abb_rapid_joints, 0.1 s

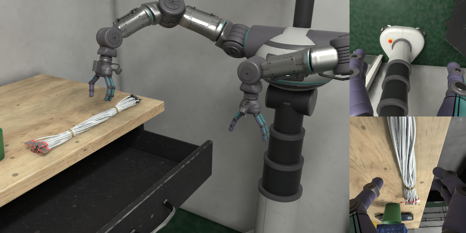R joints 143 55 4 68 -39 -49 -112, 388 -456 984, 37 1 -93, -2 100 0, 54, tips 0 -33 96, 8 32 97, -8 32 97. L joints 104 5 73 101 102 72 2, 274 -32 925, 0 0 -100, 0 -100 0, 83, tips 0 50 96, 8 -49 97, -8 -49 97. Torso joints 324. Camera 1094 275 1352, -76 -50 -40, -55 84 -1
T_ROB_R: MoveAbsJ [143.4,54.7,3.8,68.2,-38.8,-49.4,-111.8], vmax, fine, tool0;
T_ROB_R: g_MoveTo 53.5;
T_ROB_R: Set_thumb [0.0,-33.0,96.2];
T_ROB_R: Set_index [7.6,31.8,97.2];
T_ROB_R: Set_middle [-7.6,31.8,97.2];
T_ROB_L: MoveAbsJ [104.5,5.2,73.2,101.0,101.8,72.5,1.8], vmax, fine, tool0;
T_ROB_L: g_MoveTo 83.2;
T_ROB_L: Set_thumb [0.0,50.0,96.0];
T_ROB_L: Set_index [7.6,-49.3,96.7];
T_ROB_L: Set_middle [-7.6,-49.3,96.7];
Set_torso [323.9];

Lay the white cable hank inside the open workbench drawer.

T_ROB_R: MoveAbsJ [143.8,54.2,3.3,68.0,-38.1,-49.7,-112.1], vmax, fine, tool0;
T_ROB_R: g_MoveTo 53.9;
T_ROB_R: Set_thumb [0.0,-33.1,96.2];
T_ROB_R: Set_index [7.6,32.1,97.1];
T_ROB_R: Set_middle [-7.6,32.1,97.1];
T_ROB_L: MoveAbsJ [104.8,5.2,73.4,100.9,102.2,72.7,1.7], vmax, fine, tool0;
Set_torso [318.5];
